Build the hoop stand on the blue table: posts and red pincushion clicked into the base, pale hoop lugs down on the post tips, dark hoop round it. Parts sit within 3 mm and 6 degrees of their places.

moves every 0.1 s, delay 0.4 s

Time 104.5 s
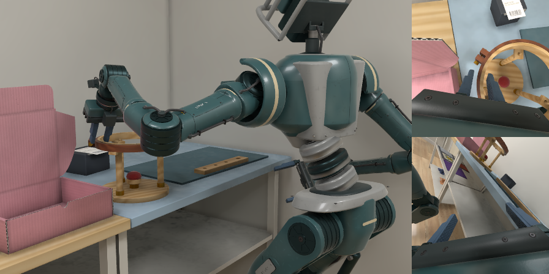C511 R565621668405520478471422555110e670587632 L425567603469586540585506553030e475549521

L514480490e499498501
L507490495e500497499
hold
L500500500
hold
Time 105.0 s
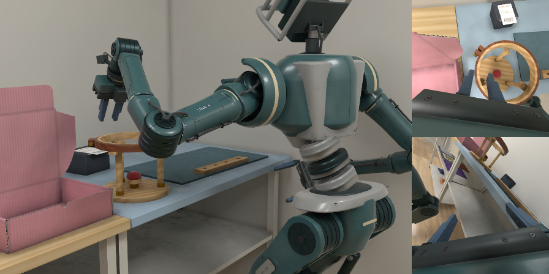C511 R565621668405520478471422555110e670587632 L434551596468586539583506555030e475550521

hold
hold
hold
hold
hold
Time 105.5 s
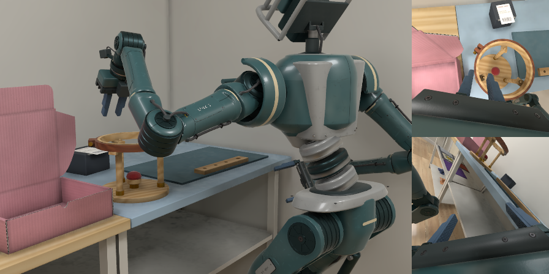C511 R565621668405520478471422555110e670587632 L435550595468586539583506555030e475550521

hold
hold
hold
hold
hold
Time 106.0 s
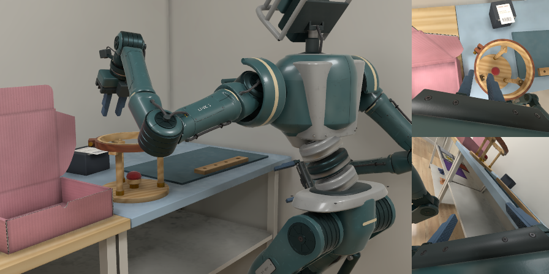C511 R565621668405520478471422555110e670587632 L435550595468586539583506555030e475550521

done
